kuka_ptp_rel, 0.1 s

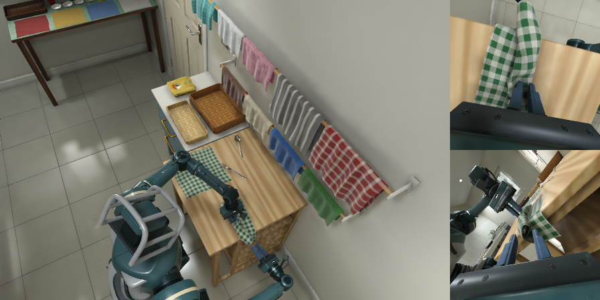R joints 34 21 -22 54 119 -96 -60, 489 -116 5, -17 99 0, 78 14 -61, 32. L joints 81 29 -90 98 85 -77 -22, 455 55 23, 1 -18 -98, -100 1 -1, 12. Torso joints 298. Base. Camera 72 -460 1510, 30 50 -81, 88 -48 3

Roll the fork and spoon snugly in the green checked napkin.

R: PTP_REL {A1 -0.28, A2 -0.54, A3 1.37, A4 0.30, A5 -1.50, A6 -0.47, A7 -10.74}
R: GRIP(34.7)
